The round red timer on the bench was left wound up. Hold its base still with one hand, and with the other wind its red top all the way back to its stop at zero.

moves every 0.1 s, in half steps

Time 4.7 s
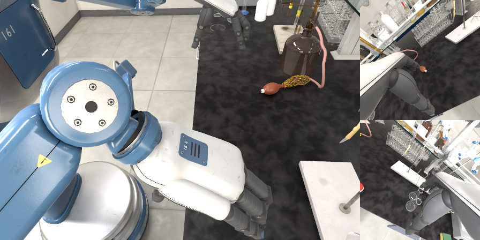C547 R504605301500600500600500491136t521485675i530648677m506649678r482650673l460647646e397584230 L527613446500600500400500509136t521515675i530352677m506351678r482350673l460353646e450606536

R497498501 L497498501
Li499500500m500502500
Li497500500m500527498r500515502l500503502
Li494500500m501562479r501559491l502532509
Li493500499m502576446r502583458l508576494
Lm503552440r503567425l510584454
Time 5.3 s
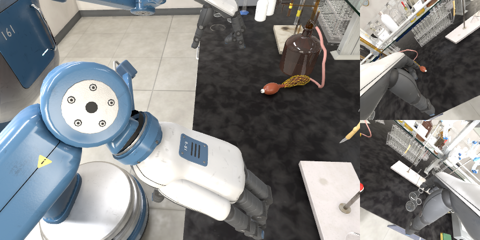C547 R504605301500600500600500491136t521485675i530648677m506649678r482650673l460647646e397584230 L527613446500600500400500509109t521516675i524353677m507418652r483414659l463396654e450606536

Lm502521459r502529436l507550436
Lm501504485r501505469l501512452
Lm500501491r501500493l500500483
Li500499500r501500497l501499493
R495502515495496497500 L497502496500506500500t500497501i500502500r500499498l501499496
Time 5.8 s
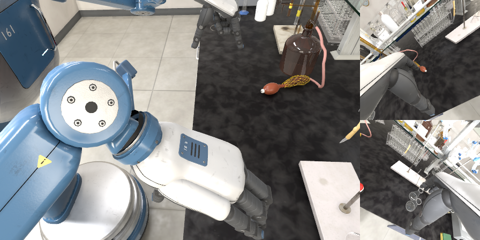C547 R504605301500600500600500491136t521485675i530648677m506649678r482650673l460647646e397584230 L527613445500600500400500509097t521516675i522357678m509438607r486443595l470446588e450606536

R492510534489490495500 L497506487500516500500t500493501i500506500
R489522557482482491500 L497510476500526500500t500490501i500509500
R485530573478476486500 L495514466498534499500t500490501i500509500
R483536586474474485500 L496516460498540499500t500490500i500509500
R483538586472472484500 L496516460498542499500t500490500i500510500
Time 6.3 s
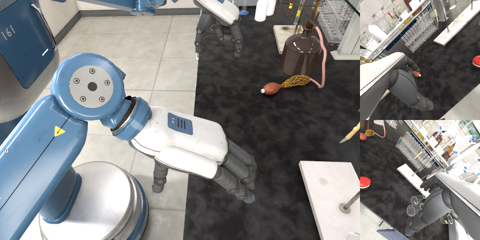C547 R502611314511598485599490507136t521484675i530648677m506649678r482650673l460647646e402590234 L527616439500600501405500532077t522502677i522370678m509438606r486443594l470445585e450607535

R483538586473472486500 L496516460498542499500t500490500i500510500
R482538583473472486500 L494516459498540499500t499490500i499510500
R482540583473472486500 L494516459497540501500t500489500i500505500
R483540581473472486500 L494514459497540501500t500496500i499500500
R483542581473472486500e536540539 L495514457496542500500t500494500i500509500m500500498r500500499l500500498
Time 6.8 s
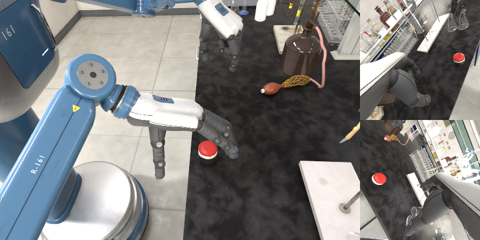C547 R500620334529590467592483534136t521484675i530649677m506649678r482650673l460647646e412601244 L526621428500600501423499564055t521487677i521381678m509438606r486443594l470445585e452608532

R484542580474472485500e533538541 L495514457496542498500t500501500i500502500m500500499r500501500l500500499
R484544580474472485500e530540542 L497514458498540499500t500498500i500501500r500500501
R484544580473472486500e529540544 L495514457498540499500t500498500m500500501r500500501
R487546579475472487500e527538545 L495514457498540499500
R488548577475472487500e522536540 L495514457498542499500
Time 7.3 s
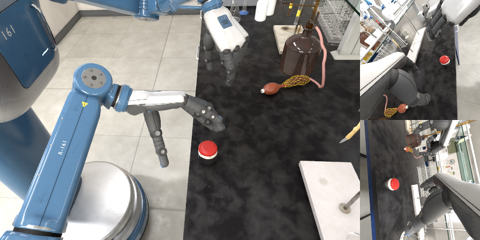C547 R498630354550575456579482559136t521484675i530649677m506649678r482650673l460647646e421611255 L526625417500600500451500587051t521484677i521384678m509438605r486443594l469445584e456609526

R489550575474472485500e520534539 L495514457497542501500
R490550573474472485500 L497512458497540501500
R493552571473472486500 L497510458500540500500
R494554569475472487500 L495510457500540500500
R499558564475472487500 L496510455500540500500
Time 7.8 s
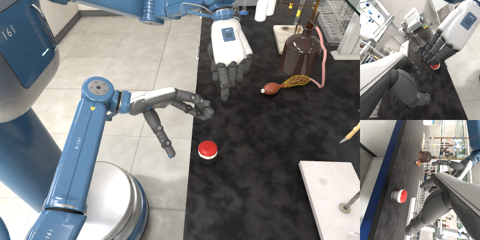C547 R497643372569556454561490579136t521484675i530649677m506649678r482650673l460647646e426620266 L525629406500600500485500599051t521483677i521384678m509438605r486443594l469445584e463610515

R507562557476470486500e511510522 L496510455498540499500
R514558539478474486500e509500509 L496510460498536499500
R518548518482480491500e503492495 L496506469500526500500
R514530503491488495500e498490490 L498500481500516500500
R508512497498494499500
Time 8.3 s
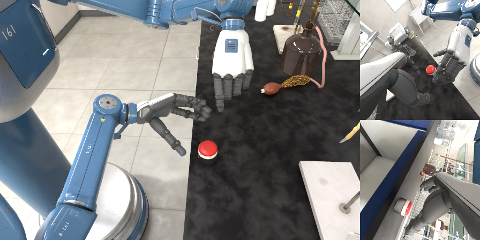C547 R501655382582540459544500590136t521484675i530649677m506649678r482650673l460647646e427621270 L525631397500600500513500599050t521483677i521384678m509438605r486443594l469445584e468609505

L496500500
hold
hold
hold
hold
L497496501
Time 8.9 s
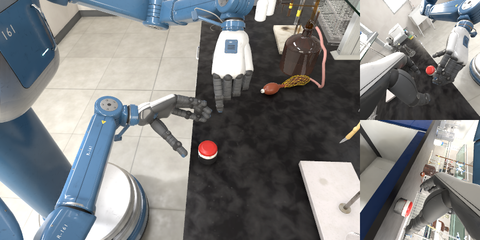C547 R501655381582541460544500590136t521484675i530649677m506649678r482650673l460647646e427621269 L525631397500600500513500599051t521483677i521384678m509438605r486443594l469445584e468609505

R498496499
L496496500
hold
hold
R498500499 L497498496500502500500
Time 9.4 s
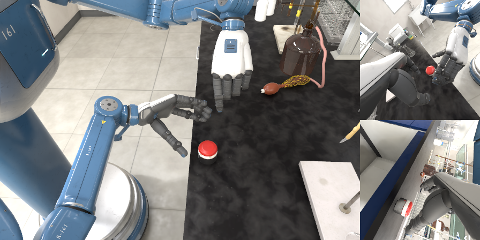C547 R501655381582541460544500590136t521484675i530649677m506649678r482650673l460647646e427621268 L525631397500600500513500599051t521483677i521384678m509438605r486443594l469445584e468609505

R504506497 L491498482500512500500
R512514495 L482498464500522500500
R518520491 L475502447500532500500
R521524490 L471504438500538500500
R520524492 L470510435500542500500
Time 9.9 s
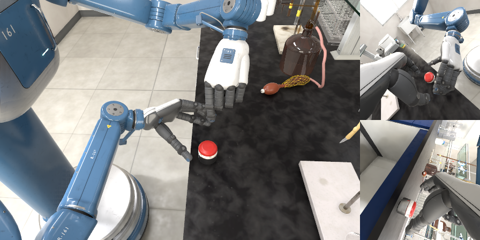C547 R505660380582541460544500590136t521484675i530649677m506649678r482650673l460647646e426621268 L520632386500600500537500593051t521483677i521384678m509438605r486443594l469445584e472609496

R521522490 L469516437500542500500
R520520492 L472524441500540500500
R521520490 L474532446500540500500
R522520491 L478544455500540500500
R523518489e506490496 L482554464500540500500
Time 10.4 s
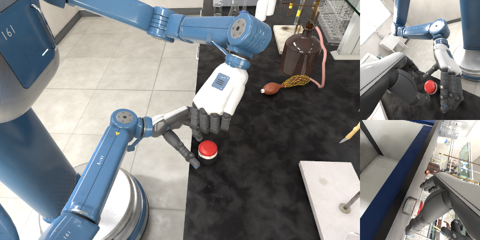C547 R511666377582541460544500590136t521484675i530649677m506649678r482650673l460647646e425621268 L514641372500600500568500573050t521483677i521384678m509438605r486443594l469445584e476608478

R518512491 L487556478500538500500e512488454
R512506495 L492550489500532500500e514476471
R504502500 L498530499501518498500e512480486
L497510501498508499500e505492491
hold
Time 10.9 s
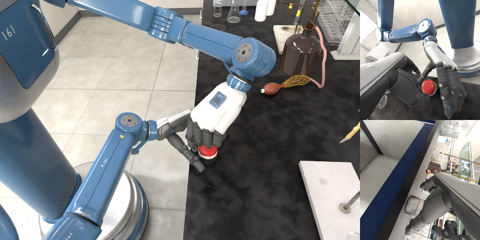C547 R514667376582541460544500590136t521484675i530649677m506649678r482650673l460647646e426620267 L513650370500600500581500559050t521483677i521384678m509438605r486443594l469445584e478606472

R497498501
L498496504500498500500
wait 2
L497498501
hold
R497498505
hold
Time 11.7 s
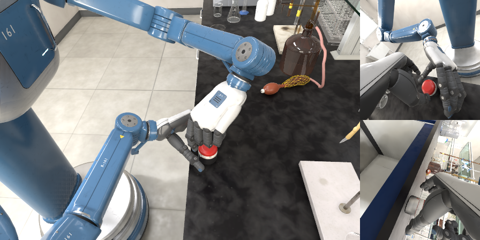C547 R514667376582541460544500590136t521484675i530649677m506649678r482650673l460647646e426620267 L513650370500600500580500559050t521483677i521384678m509438605r486443594l469445584e478606472

hold
hold
Rt510505501i501505498m500512497r499512496l498505497
Rt508507501i501497501m500513497r499513496
Rt505509502i502487504m500511498r499512496l498504497
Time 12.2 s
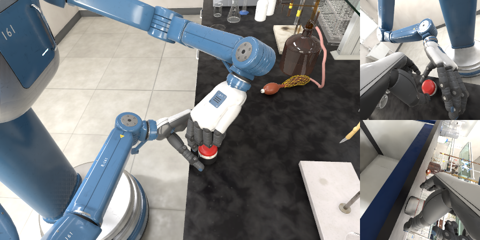C547 R514667376582541460544500590136t529491677i531646678m506661675r481662669l458651643e426620267 L513650370500600500580500559050t521483677i521384678m509438605r486443594l469445584e478606472

Rt501514501i505487504m500506499r499507498l498504497
Rt501514501i505487503m500505500
Rt501511500i505486503m500505500l499504498
Rt501508500i502486502m500504500l499504498
Rt501508499i500486501l499504497
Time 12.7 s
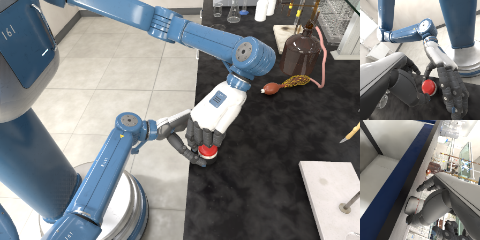C547 R514667376582541460544500590116t530508678i537622683m505669675r481667668l457654642e426620267 L513650370500600500580500559050t521483677i521384678m509438605r486443594l469445584e478606472

Rt501507499i499487501
Rt501506499i498487500
Rt501506499i498487500l499503498
Rt502507499i498487499
Ri498487499
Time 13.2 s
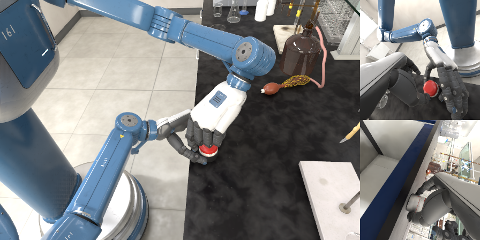C547 R514667376582541460544500590095t532518676i534600683m505669675r481667668l456655640e426620267 L513650370500600500580500559050t521483677i521384678m509438605r486443594l469445584e478606472

Rt501503501i498487498
Rt500498502i499487498
Rt499500501i499487498
Rt499500501i499487497
Rt500499500i498487497
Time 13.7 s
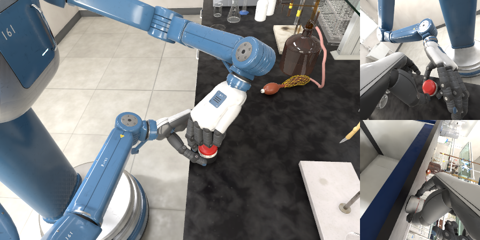C547 R514667376582541460544500590098t531511678i534589681m505669675r481667668l456656640e426620267 L513650370500600500580500559050t521483677i521384678m509438605r486443594l469445584e478606472

Rt502501500
Rt504506500
hold
hold
R497498501 L498530504t500497500i500503500
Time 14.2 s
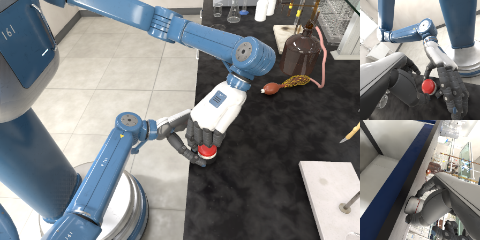C547 R514667376582541460544500590099t532508677i533586681m505669675r481667668l456656640e426620267 L513650370500600500581500559050t521483677i521384678m509438605r486443594l469445584e478606472

L497560505t500495500i500505500
L495568504
L498546504t500496500i500505500
L497520501t500496500i500506500
L496510503t500496500
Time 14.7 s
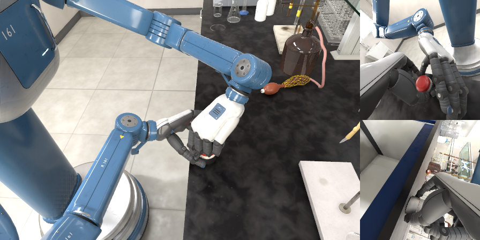C547 R514668376582541460544499590098t537509677i533587681m505669675r481667668l456656640e426620267 L513661370499600499580501559040t522477677i521392678m509438605r486443594l469445584e476611472

Lt500496500i501506500
Lt500501500i501506500
Lt500495499r500500499
Lt501482497i501515497m500500496r500499496l501499497
Lt502471494i503525494r500500496l501499496
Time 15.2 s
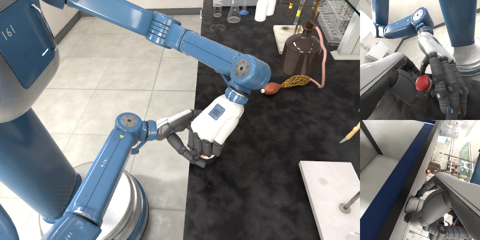C547 R514668376582541460544499590098t537509677i533587681m505669675r481667668l456656640e426620267 L513662370500600499580501559035t521474676i521397678m509438603r486443591l470444582e475611472

L498502504t502469493i503529492m500500495r500500496
L498506504t503468493i504530492m500500495r500500496l501499497
L498510504501496498500r500500496l501499497
L496510503501476498500m500500496r500499496l501499497
L496510503500452500500m500500496r500499496l500499497
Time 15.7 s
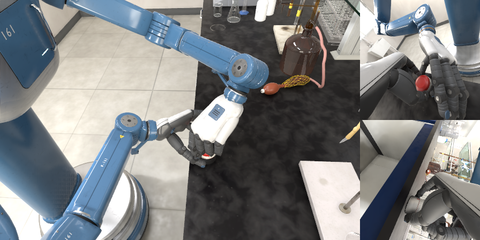C547 R514668376582541461543499590098t537509677i533587681m505669675r481667668l456656640e426620267 L513662370500600500574500567034t521474676i522398677m509438596r486442586l470442577e475612473

L497510505500426500500m500500496r500499496l500499497
L497510505500410500500i503528493m500500496r500499496l500499497e461540581
L498510504501406498500m500499496l500499497
L496510503501410498500t505468493r499498498
L496510503499414497500m500498498r499498498
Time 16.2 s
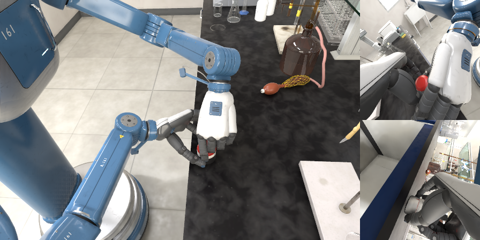C547 R514667376582541461543500590098t536508677i533586681m505669675r481667668l456656640e426620267 L513662370499600501509499600035t520474676i522398677m509437590r486441581l469441573e466620490

L496510503499416497500
L495510502499416497500
L495510502501414498500
L496510500501414498500
L496510500503410499500
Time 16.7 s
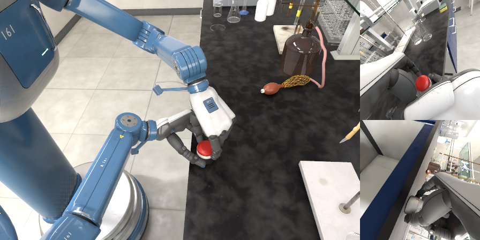C547 R514667376582541461543500590098t536508677i533585681m505669675r481667668l456656640e426620267 L513662371500600499440501580036t520474676i522398677m509436589r486440580l469441572e457630496

L496510500503406499500
Rt497508501 L496510498504400500500t504468493i503529493r500499499
Rt495508501 L496510498504398500500
Rt494509501 L495510497504402500500
Rt494509500 L496508498504414500500
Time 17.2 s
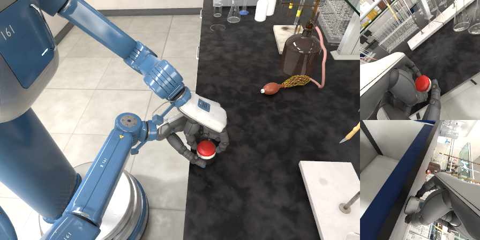C547 R513667376582541461543499590099t533507678i533584681m505669675r481667668l456656640e426620267 L513662371500600497400500508035t517474676i522398677m509436589r486439579l469441572e448643477

L496508498506430501500
Rt498509500i499495499 L496508500506448501500
L496508500506466501500
hold
L497508501502494501500
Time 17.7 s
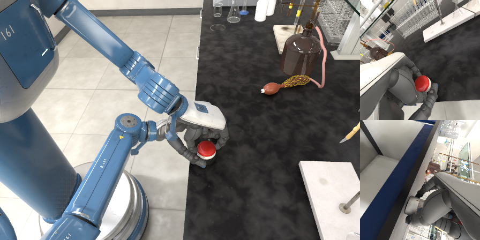C547 R513667376583541461543499590099t531507678i532585681m505669675r481667668l456656640e426620267 L513662370501600500403501476035t515473676i522398677m509436589r486439579l469441572e446645462

hold
hold
L497508501501484503500
L497508501501472503500
L498508499500464500500t510468494e478512442
Rt502509500 L497508501500468500500e449530427
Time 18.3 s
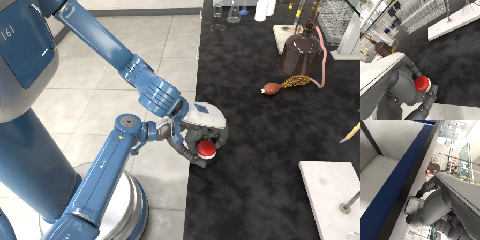C547 R513667376583540461542499591099t531507678i532585681m505669675r481667668l457656640e426620266 L513662370501600500407501463035t512473676i522398678m509436589r486439579l469441572e444646456

Rt504508500 L495508502t514469494e451528442
Rt505508500 L494508504500490500500
hold
Rt500508500 L496508503500494500500
Rt498508500i499495499
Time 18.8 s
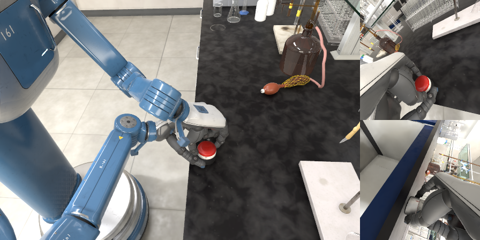C547 R513667376583540461542500591100t535506677i532585681m505669675r481667668l457656640e426620267 L513662370500600500410500456035t514473676i522398678m509436589r486439579l469441572e439649449

hold
L496508500498486499500t513469494e464516460
L496508503498476499500e433526421
L495508502499478502500e437520425
L493510501500486500500t508469493
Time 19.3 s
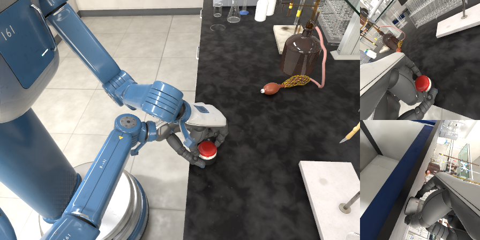C547 R513667376583540461542499591100t534505677i532585681m505669675r481667668l457656640e426620267 L513662370499600500414499448035t516473676i522397678m509436589r486439579l469441572e430652438

hold
hold
hold
Rt499505500i500497499 L495504502t505481497i502518496
Rt500501500i500499500 L495500502t501497500i500503500e490502488
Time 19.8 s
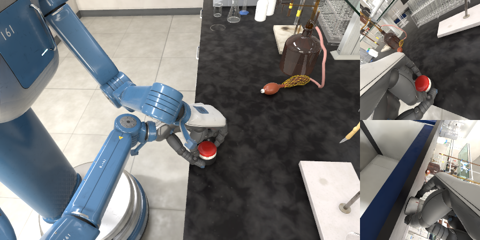C547 R513667376583540461543499590101t535505676i532585681m505669675r481667668l457656640e426620267 L513662370500600500415500447035t515472676i522397678m509436589r486439579l469441572e429652437

Rt500499500i500501500 L496498503t500501500i499500500e489502486
L496496503i499500500e490502488
Ri500501500 L496496503t501502500i500501500e496500491
Rt499500500i500502500 L496492503t501502500i501500500e496500491
Rt500497500i500504500 L496488503t501505500i501498500e494500486
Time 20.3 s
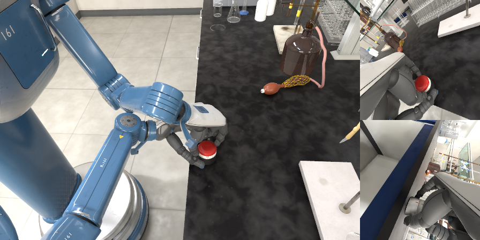C547 R513667376583540461543500590105t535502676i532586681m505669675r481667668l456656640e426620267 L513662371500600500416500446037t514474676i522393678m509436589r486439579l469441572e427653435

Rt493495501i499508499m500491502r501493503l502496503 L496488503t504509500i500494499m500502507r500503504l500501502e494498486
Rt488492500i498513499m500486502r501488504l503493505 Lt506509501i499494500m500503510r500503509l501503509
Rt486491500i498512498m500486502r501488504l504491506 Lt507507501i499497500m500502511r500503509
Rt487493499i499513498m500491501r501492502 Lt507507501m500500508r500501503l501504509
Rt487493498i500515499m500494501r501495501l502494504 Lt507507501m500499506r500500503l500502509
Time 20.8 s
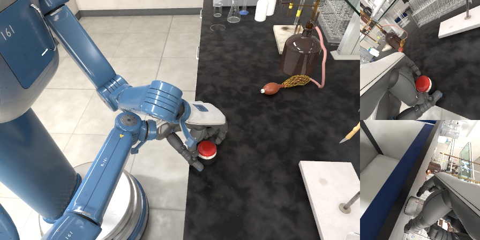C547 R513667377582540460544500590122t525485675i530603679m506653677r482653672l460648645e426620268 L513660370500600500416500445043t519478676i521388678m509439602r486443589l470445581e426653433

Rt488495497i500519499 L498500504r500500503l500500509
Ri500520499l501496502 Lt506507501
Rt491503499i500518499m500499500r500499500 Lr500500503l499498506
Rt492507501i500514500 Ll499497504
Rt493510502i500511500 Lt503506500
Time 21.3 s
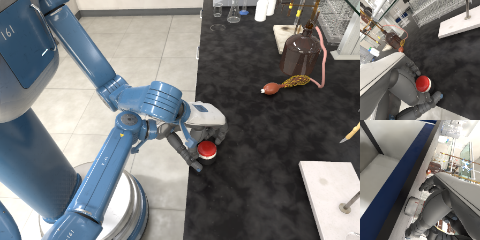C547 R513667377582540459544501590136t520479672i530632678m506650678r482650672l461643648e427621268 L512660370500600500417500445045t523479677i521388678m509438605r486443594l471446588e426653433

Rt494511503i499507501 Ll498497502
Rt494511503i500509500 Lt503507500l498498501
Ri500506500l500501500 Lt503509500
Rt494508501i500507498l499501499 Lt503510501l499499501
Ri500504499l499502499 Lt503512501l499499500
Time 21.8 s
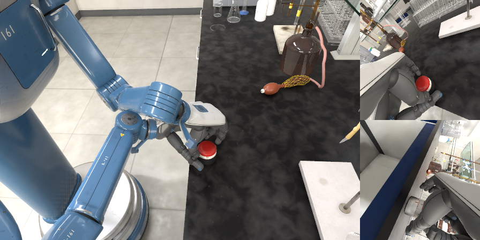C547 R513667376582540459544501590136t520485675i530646678m506649678r482650672l461645647e427621268 L513660370500600501417501445041t522476676i521388678m509438605r486443594l470445587e427653433

Rl500499501
Lt502511501l499499500
Rt495504501l500498501 Lt502512501l499499500
Rt495503500
Rl500499501 Lt503513500
Rt496505501l500500501 Lt502513500l499500500
Rl500497502
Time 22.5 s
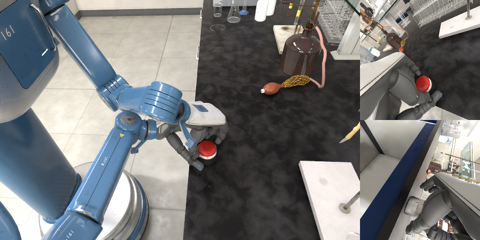C547 R513668376582540459544501590136t521485675i530647677m506649678r482650672l460648645e427621268 L513660370500600501417501445044t522478677i521388678m509438605r486443594l470444585e427653433

Rl500498501 Lt502513500
hold
Rt496506501l500497502 Lt501513500l500500501
hold
hold
Rl500499500
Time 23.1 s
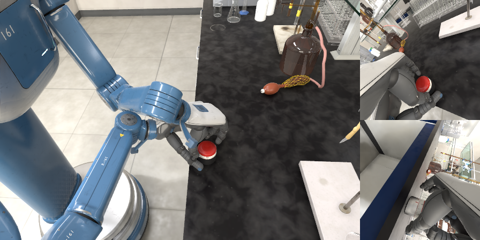C547 R513667376582540459544501590136t521485675i530647677m506649678r482650672l460647646e427621268 L513660370500600501417501445045t522479677i521388678m509438605r486443594l470445584e427653433

Rl500499500 Lt501513500
Rl500498501
Rl500499501 Lt500512500l500499501
Rt497504500l500499501
Rl500497502
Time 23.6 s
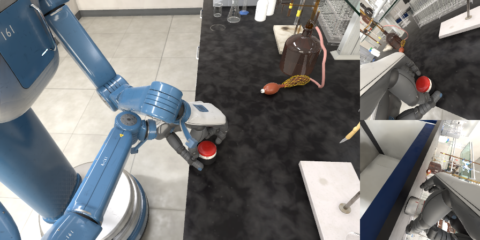C547 R513667376582540459544501590136t521487675i530647677m506649678r482650672l460647646e427621268 L513660370500600501417501445045t522479676i521388678m509438605r486443594l470444584e427653433

Rl500498501 Lt500513500
Rt495504501
Rt496504501 Lt500512500l499499502
Rt497505501l499501499
Rl499502499
hold
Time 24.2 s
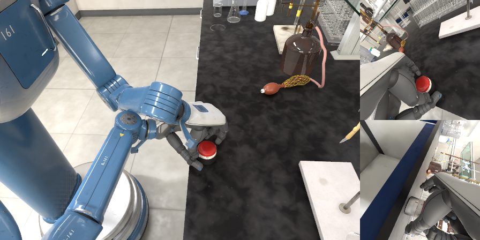C547 R513667377582540459545501590136t523486674i530647677m506649678r482650672l461646646e427621268 L513660370500600501417501445046t521480676i521388678m509438605r486443594l470444585e427653433

Rt496505501l499503498 Lt500511500
Ll499500501
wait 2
Lt500510501
hold
Rl498502499
Lt500509500
